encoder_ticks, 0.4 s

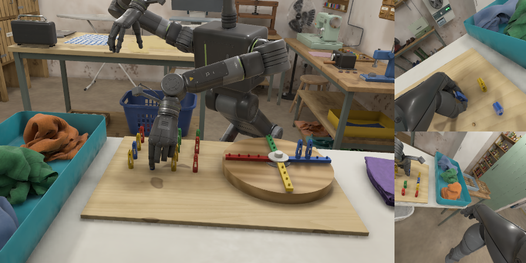R joints 136 53 -89 121 -90 90 -112, 437 -186 273, 0 0 -100, 100 0 0, 96, tips 15 -12 123, 21 106 124, 4 106 125, -13 107 122, -28 104 102. L joints 111 27 -117 75 66 -63 99, 687 190 36, 9 -13 -99, -81 -59 0, 4, tips 15 -32 124, 16 -58 126, 7 -44 74, -10 -40 66, -21 -39 60. Torso joints 188. Base. Camera 1253 773 510, -72 -55 -42, -62 78 4
3592,2653,1031,3423,1023,3076,770,96,15,-12,123,21,106,124,4,106,125,-13,107,122,-28,104,102,3309,2350,719,2906,2804,1336,3170,4,15,-32,124,16,-58,126,7,-44,74,-10,-40,66,-21,-39,60,188,0,0,2048

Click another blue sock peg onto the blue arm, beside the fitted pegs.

3591,2653,1030,3424,1022,3075,771,96,15,-12,123,21,106,124,4,106,125,-13,107,122,-28,104,102,3328,2349,708,2910,2823,1335,3165,0,15,-36,124,17,-52,124,7,-44,74,-10,-40,66,-21,-39,60,189,0,0,2048
